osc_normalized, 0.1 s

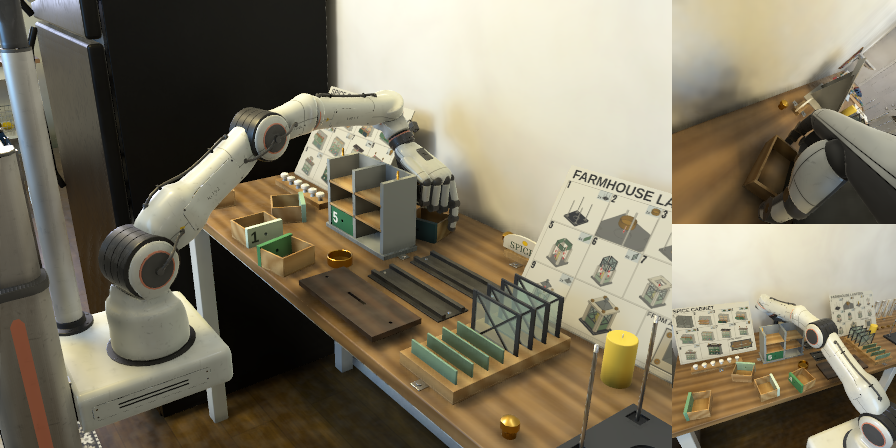R 803 53 41, -8 -3 -100, 32 -95 0, 76, tips 22 0 177, 22 133 178, 9 62 106, -14 57 94, -30 55 85. Base. Camera -219 -1158 694, 48 78 -39, 85 -53 -2

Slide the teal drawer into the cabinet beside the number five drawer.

[0.000, 0.000, 0.000, 0.000, 0.000, 0.000, -0.08, 0.002, 0.017, 0.002, 0.003, -0.023, 0.000, 0.000, 0.000, 0.000, 0.000, 0.000, 0.000, 0.000, 0.000, 0.000, 0.000, 0.000, 0.000]
